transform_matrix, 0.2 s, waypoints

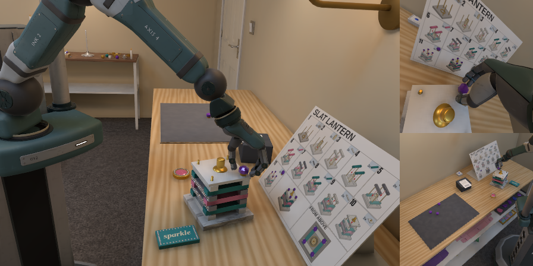R 569 314 152, -10 2 -99, 91 42 -9, 34, tips 14 23 124, 21 73 125, 4 71 125. Base. Camera 918 -321 545, -57 72 -39, 77 63 5
matrix: -0.412 0.905 -0.103 0.569 0.909 0.416 0.019 0.314 0.060 -0.086 -0.995 0.152; gripper: 0.034; thumb: 0.014 0.023 0.124; index: 0.021 0.073 0.125; middle: 0.004 0.071 0.125
base: 0.000 0.000 0.000

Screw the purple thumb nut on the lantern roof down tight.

matrix: -0.619 0.785 -0.020 0.568 0.781 0.613 -0.123 0.314 -0.084 -0.092 -0.992 0.151; thumb: 0.015 0.022 0.124; index: 0.021 0.072 0.125; middle: 0.004 0.072 0.125
